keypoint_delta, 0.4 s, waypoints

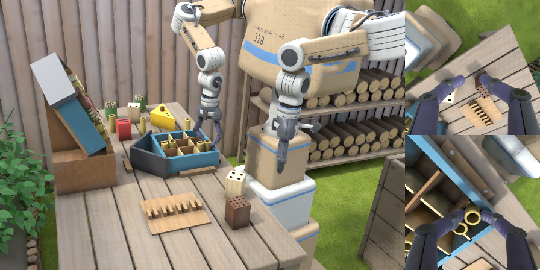R 45 630 1238, 0 100 -1, 91 0 -41, 20, tips 0 -18 145, 0 18 146. L 235 524 913, -1 100 0, -17 0 -98, 22, tips 0 20 146, 0 -19 147. Base. Camera 715, 2 44 90, 100 -4 0

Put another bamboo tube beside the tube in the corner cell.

R500499500493501503507500496t500495500i500504500 L500500500t500500500i500500500 B500500500
